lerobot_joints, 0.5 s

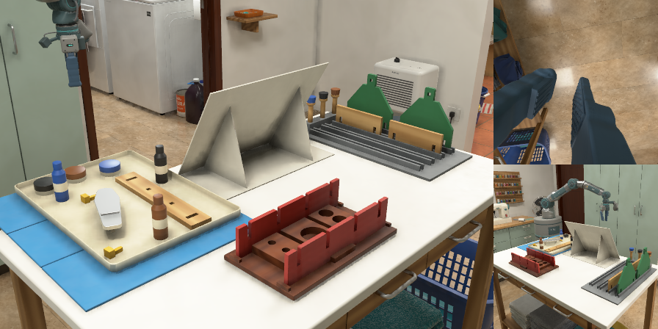R joints -31 54 60 0 66 42, 642 369 1032, 0 0 -100, 19 98 0, 23. Torso joints 264. Base. Camera 295 -1371 1513, 44 80 -41, 88 -48 -1
{"j1.pos": -31.3, "j2.pos": 54.1, "j3.pos": 59.7, "j4.pos": -0.4, "j5.pos": 66.0, "j6.pos": 42.2, "grip.pos": 26, "t1.pos": 264.5, "forward.pos": 0.0, "left.pos": 0.0, "turn_left.pos": 0.0}

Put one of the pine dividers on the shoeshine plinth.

{"j1.pos": -31.3, "j2.pos": 54.1, "j3.pos": 59.6, "j4.pos": -0.4, "j5.pos": 66.1, "j6.pos": 42.2, "grip.pos": 26, "t1.pos": 264.5, "forward.pos": 58.4, "left.pos": 77.6, "turn_left.pos": -6.5}
